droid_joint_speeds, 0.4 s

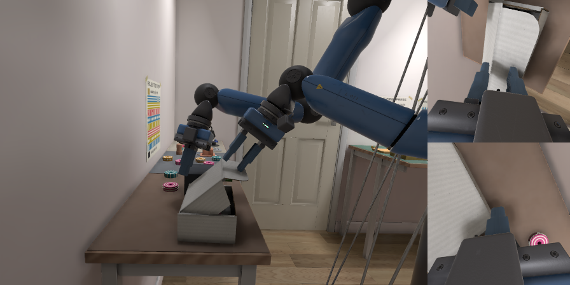R joints -13 20 80 16 -83 -64, 598 -37 887, 22 33 -92, 96 -25 15, 0. L joints -36 -4 118 -21 -85 -55, 464 34 943, 57 2 -82, -82 -3 -57, 32. Torso joints 735. Base. Camera 485 569 1077, 6 -98 -17, -100 -6 4

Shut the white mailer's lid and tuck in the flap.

[-0.19, 0.59, -1.26, 0.14, 0.22, -0.51, 1.00, 0.00, 0.00, 0.00, 0.00, 0.00, 0.00, 0.66, 0.000, 0.000, 0.000, 0.000]
